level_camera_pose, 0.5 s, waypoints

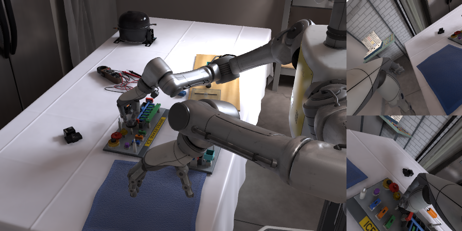R -167 807 1206, 0 100 0, -100 0 4, 0, tips 18 46 134, 18 56 135, 7 48 68, -11 47 60. L -28 619 658, 0 100 0, 99 0 -15, 104, tips 9 10 133, 25 -112 135, 6 -113 135, -11 -113 131. Base. Camera 875, 0 54 84, 100 1 0
R458702552500600500400500504000t500500500i500500500m500500500r500500500 L493655415500600500599500485104t500500500i500500500m500500500r500500500 B500500500

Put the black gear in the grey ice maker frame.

R458703552t501511496i502488495
